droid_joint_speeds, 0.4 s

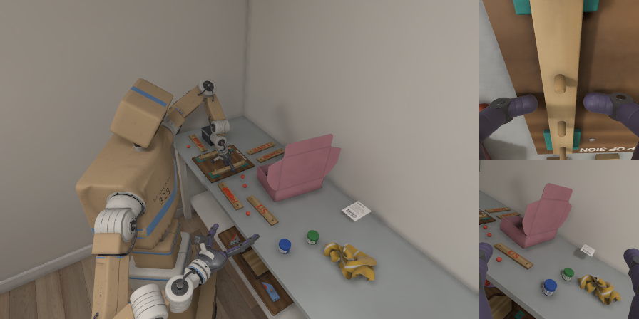R joints 8 54 36 129 -61 27 152, 370 -261 346, 51 86 -7, 83 -46 33, 126, tips 0 -74 146, 0 74 147. L joints -52 123 18 130 -48 -26 93, 310 438 15, 25 17 -95, -58 82 0, 40, tips 0 30 130, 0 -27 130. Torso joints 459. Base. Camera 392 -795 1030, -2 79 -61, 100 4 3

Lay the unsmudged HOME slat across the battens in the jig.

[0.00, 0.00, 0.00, 0.00, 0.00, 0.00, 0.00, 0.00, 0.000, 0.000, 0.000, 0.000, 0.000, 0.000, 0.17, -0.03, -0.04, 0.08, -0.10, 0.07, 0.04, 0.46, 0.000, 0.044, 0.033, 0.000, -0.054, 0.039, 0.000, 0.000, 0.000, 0.000]
